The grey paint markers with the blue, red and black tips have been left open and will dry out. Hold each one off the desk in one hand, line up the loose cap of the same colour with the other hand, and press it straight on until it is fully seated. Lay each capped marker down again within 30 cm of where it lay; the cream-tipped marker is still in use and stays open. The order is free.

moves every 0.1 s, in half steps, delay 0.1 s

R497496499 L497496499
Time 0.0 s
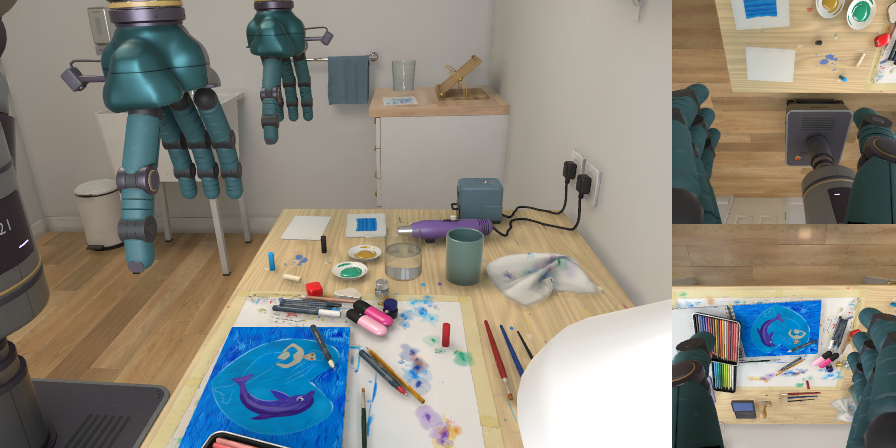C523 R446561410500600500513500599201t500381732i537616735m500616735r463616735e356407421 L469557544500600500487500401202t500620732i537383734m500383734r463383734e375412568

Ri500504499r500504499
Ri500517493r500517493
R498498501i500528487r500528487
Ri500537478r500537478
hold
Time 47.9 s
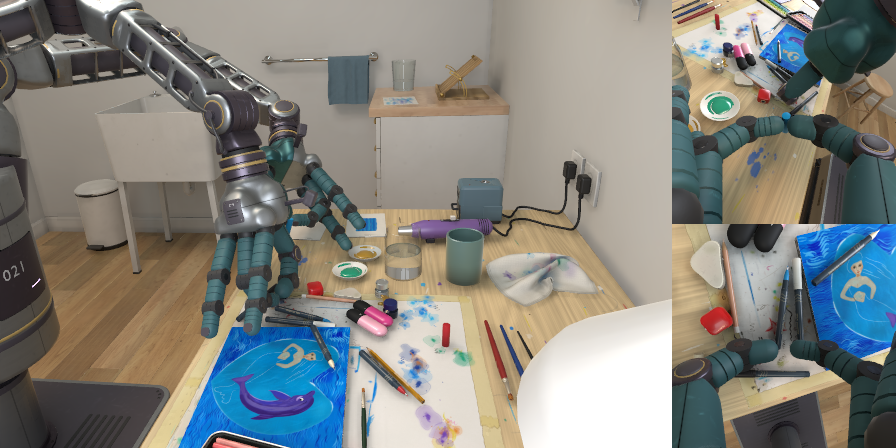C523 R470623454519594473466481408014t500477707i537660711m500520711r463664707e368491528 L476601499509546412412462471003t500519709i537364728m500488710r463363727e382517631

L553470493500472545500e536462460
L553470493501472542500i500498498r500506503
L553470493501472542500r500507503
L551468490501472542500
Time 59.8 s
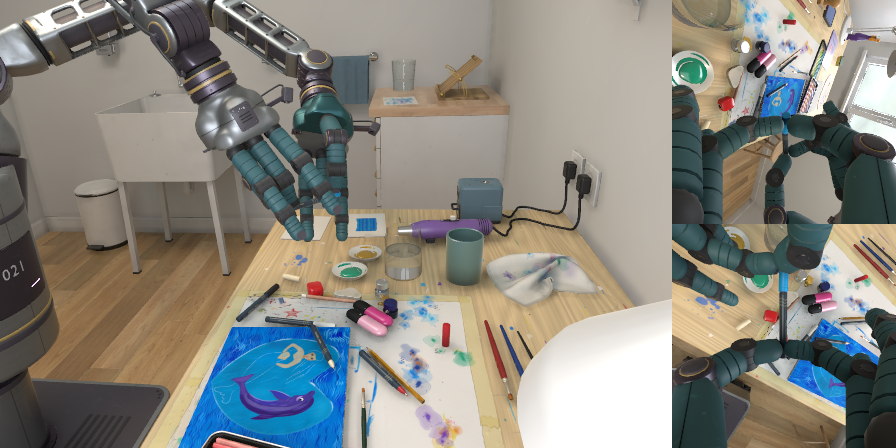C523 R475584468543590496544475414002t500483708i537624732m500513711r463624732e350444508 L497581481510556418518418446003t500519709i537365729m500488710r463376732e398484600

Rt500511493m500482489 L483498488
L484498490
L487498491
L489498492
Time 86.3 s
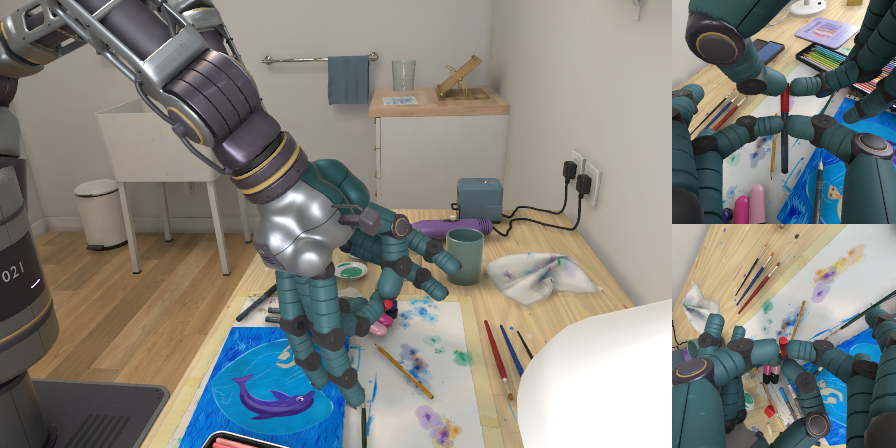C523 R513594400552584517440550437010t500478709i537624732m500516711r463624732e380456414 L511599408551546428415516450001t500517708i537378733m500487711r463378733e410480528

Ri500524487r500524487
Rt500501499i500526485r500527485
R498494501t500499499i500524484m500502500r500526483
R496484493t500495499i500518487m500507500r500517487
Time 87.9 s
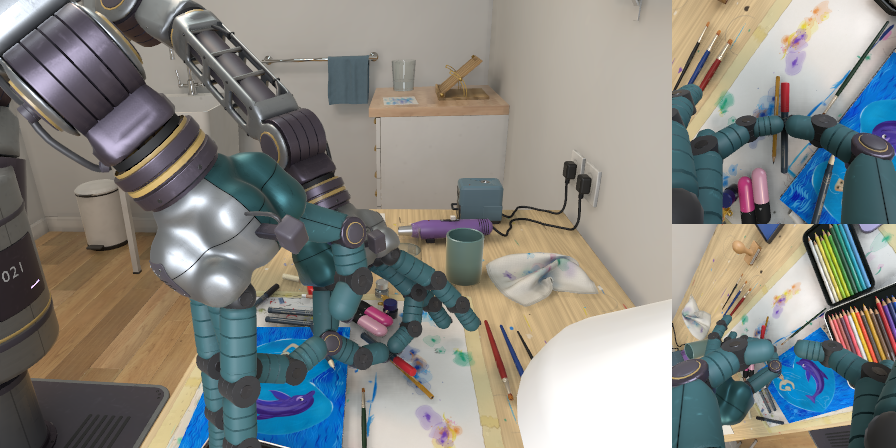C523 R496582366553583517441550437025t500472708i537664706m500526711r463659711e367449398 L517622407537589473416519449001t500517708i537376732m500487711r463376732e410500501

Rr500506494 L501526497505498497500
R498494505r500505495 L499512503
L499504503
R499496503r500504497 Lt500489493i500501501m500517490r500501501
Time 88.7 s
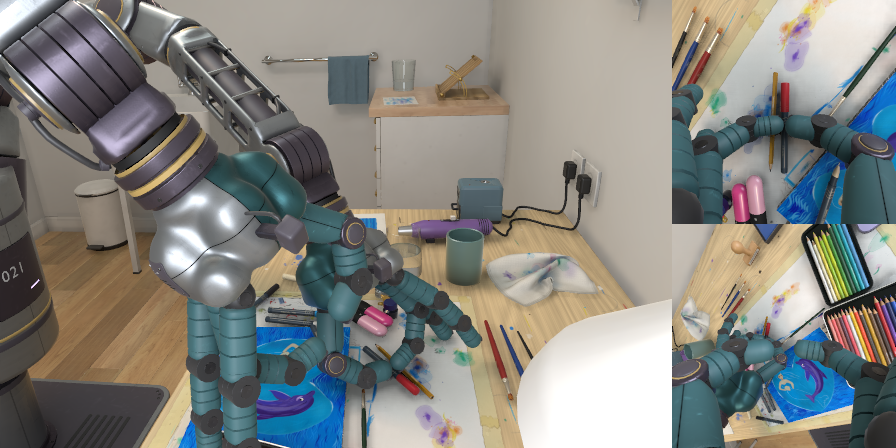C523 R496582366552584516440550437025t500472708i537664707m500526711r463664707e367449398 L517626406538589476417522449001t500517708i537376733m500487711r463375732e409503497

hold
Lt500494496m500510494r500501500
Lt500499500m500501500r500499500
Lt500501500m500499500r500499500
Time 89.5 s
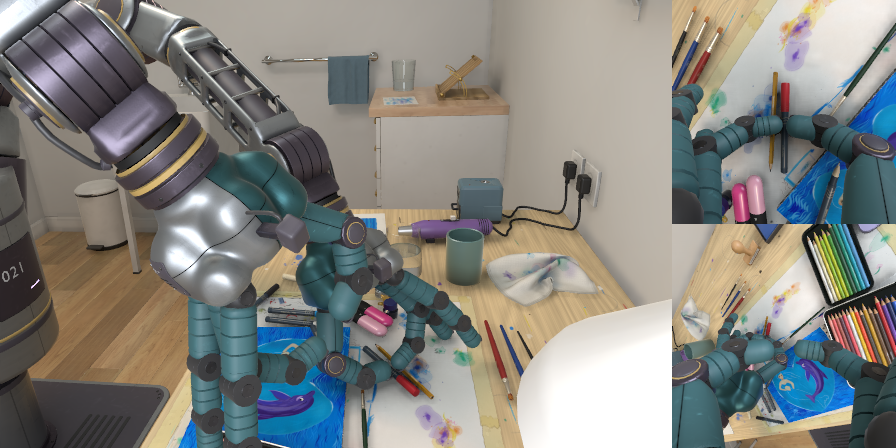C523 R496582366552584516440550437025t500472708i537664707m500526711r463664707e367449398 L518626406538589476417521448006t500519708i537376733m500484711r463374732e409503498

Lt500507500i500475486m500495499r500482490
L498496501t500507500i500473485m500497499r500469480
Li500477484
L496496502t500504501i500484487r500482487
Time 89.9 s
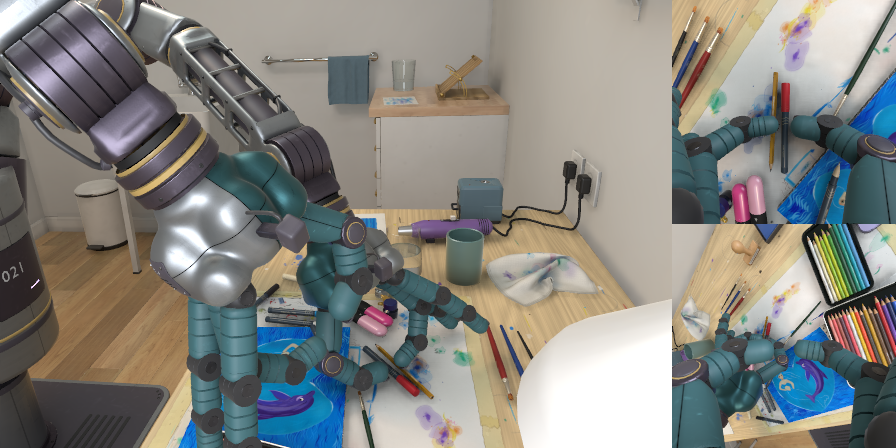C523 R496582366552584516440550437025t500472708i537664707m500526711r463664707e367449398 L518626406538589475417521448017t500525707i537348717m500480711r463346715e409503498

L496494502i500489491r500490492
L496484502t500501502i500493494
L496472502
L494452505t500498501
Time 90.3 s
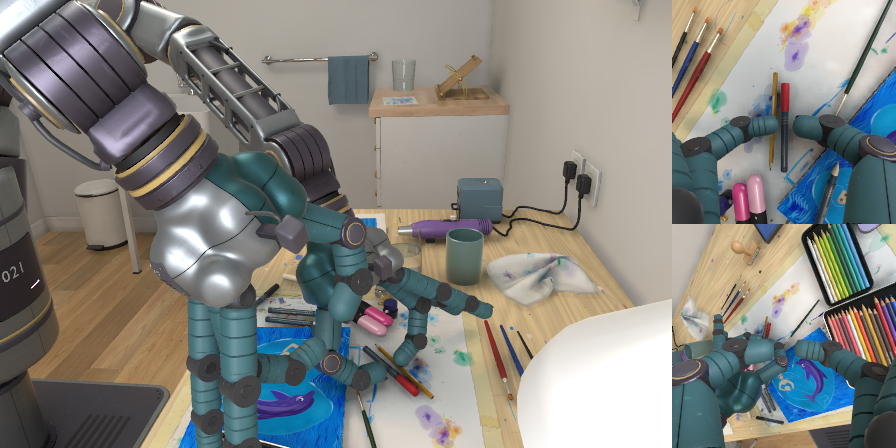C523 R496582366552584516440550437025t500472708i537664707m500526711r463664707e367449398 L517624406538589475417521448018t500527708i537338709m500480710r463337707e409501498

L489432510t500496500i500496497r500499499
L482412514
L476400519i500496496e494440528
L468400525
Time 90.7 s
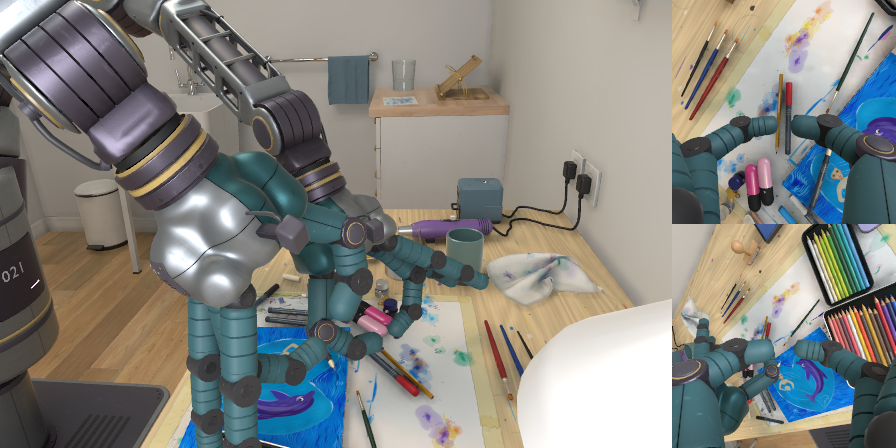C523 R496582366552584517440550437025t500472708i537664707m500526711r463664707e367449398 L514608408539589475417522448015t500523708i537336706m500480710r463336706e406487503

L461408533
L448420540
L439432547
L440446546
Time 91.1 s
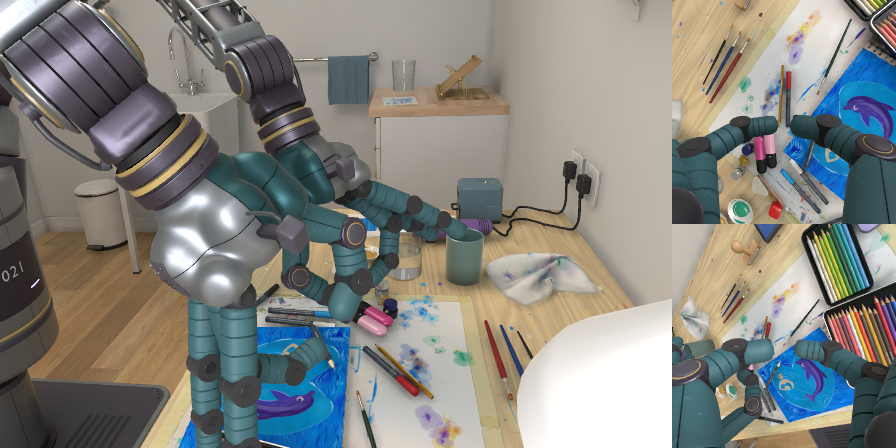C523 R496582366552584517440550437025t500472708i537664707m500526711r463664707e367449398 L504592416540588474417522448015t500523708i537336706m500480710r463336706e400467512

L450460539
L466474526
L482486514
hold
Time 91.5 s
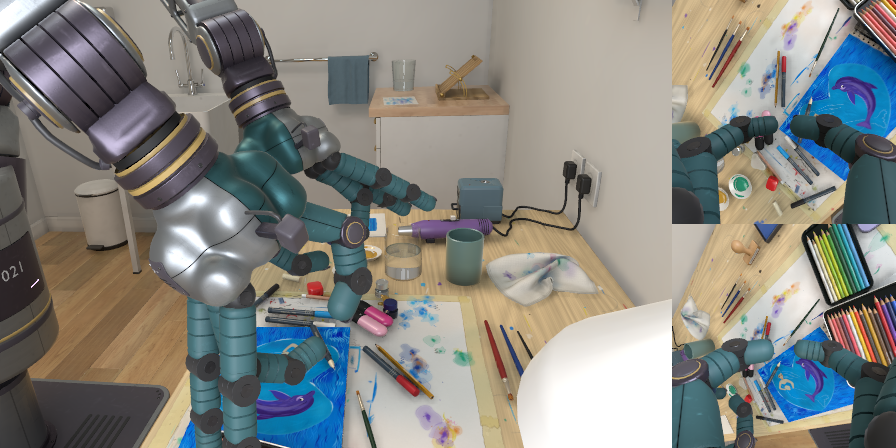C523 R496582366552584516440550437025t500472708i537664707m500526711r463664707e367449398 L497586421539588474417522448015t500523708i537336706m500480710r463336706e395457517

hold
hold
hold
hold
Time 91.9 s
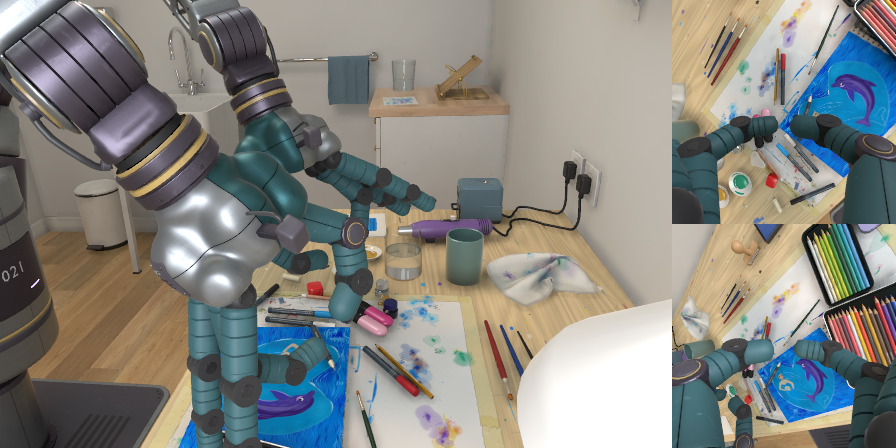C523 R496582366552584516440550437025t500472708i537664707m500526711r463664707e367449398 L497586422538589475417521448015t500523708i537336706m500480710r463336706e396458517

hold
L499496503
hold
hold
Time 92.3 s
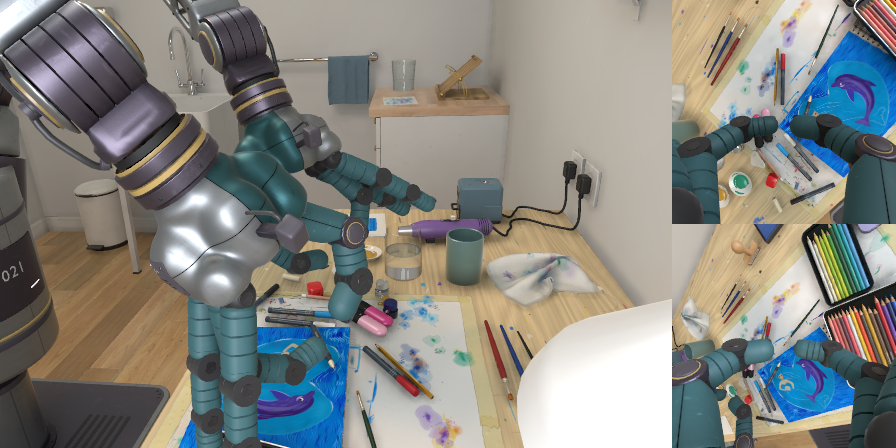C523 R496582366552584516440550437025t500472708i537664707m500526711r463664707e367449398 L497586422538589475417521449015t500523708i537336706m500480710r463336706e396458517

hold
hold
hold
hold
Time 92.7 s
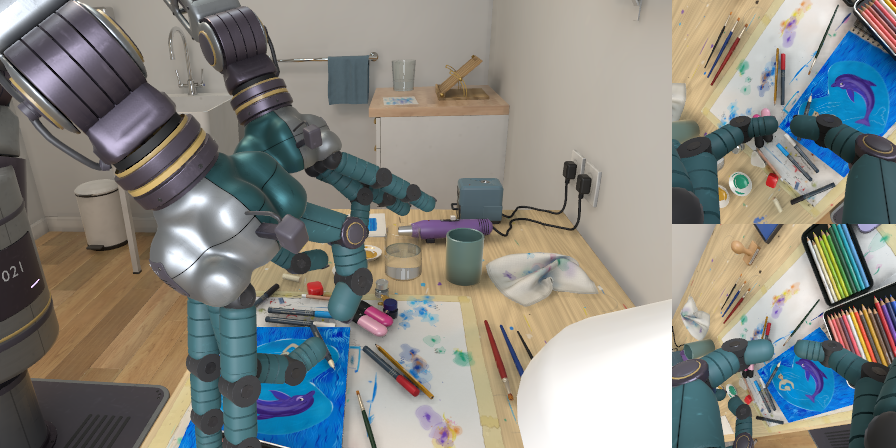C523 R496582366552584516440550437025t500472708i537664707m500526711r463664707e367449398 L497586422538589475417521449015t500523708i537336706m500480710r463336706e396458517

done
